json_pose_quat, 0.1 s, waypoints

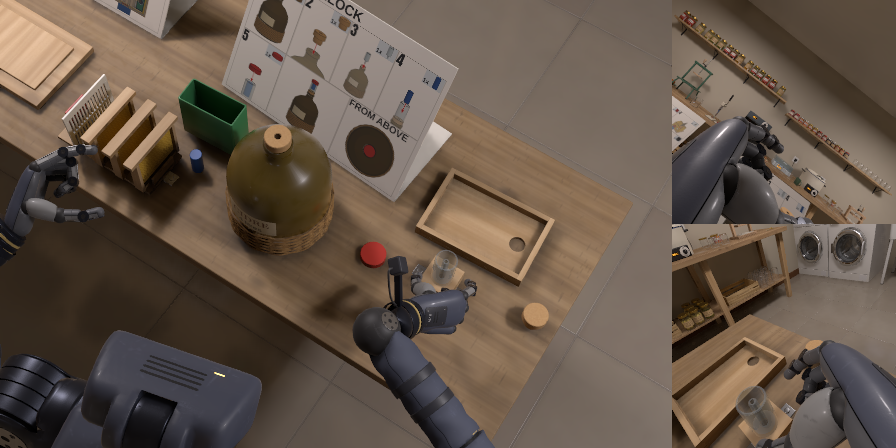R 572 -207 114, 71 18 -68, 25 -97 0, 47, tips 15 4 124, 15 89 125, 6 43 74, -10 40 66, -21 39 59. L 402 312 380, 48 -88 5, -78 -45 -42, 51, tips 15 -1 124, 15 -92 126, 6 -43 75, -10 -40 67, -21 -39 60. Camera -157 -252 1709, 42 14 -89, 37 -93 3
{"right": {"position": [0.572, -0.207, 0.114], "rotation": [0.050, -0.910, -0.115, -0.395], "gripper": 0.047, "thumb": [0.015, 0.004, 0.124], "index": [0.015, 0.089, 0.125], "middle": [0.006, 0.043, 0.074], "ring": [-0.010, 0.040, 0.066], "little": [-0.021, 0.039, 0.059]}, "left": {"position": [0.402, 0.312, 0.380], "rotation": [0.225, 0.503, -0.472, 0.688], "gripper": 0.051, "thumb": [0.015, -0.001, 0.124], "index": [0.015, -0.092, 0.126], "middle": [0.006, -0.043, 0.075], "ring": [-0.010, -0.040, 0.067], "little": [-0.021, -0.039, 0.060]}}

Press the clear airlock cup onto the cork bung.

{"right": {"position": [0.572, -0.209, 0.112], "rotation": [0.048, -0.911, -0.112, -0.394], "gripper": 0.048, "index": [0.014, 0.090, 0.125], "ring": [-0.010, 0.040, 0.065], "little": [-0.021, 0.039, 0.060]}, "left": {"thumb": [0.015, -0.001, 0.125], "index": [0.015, -0.092, 0.125], "ring": [-0.010, -0.040, 0.066], "little": [-0.021, -0.038, 0.060]}}
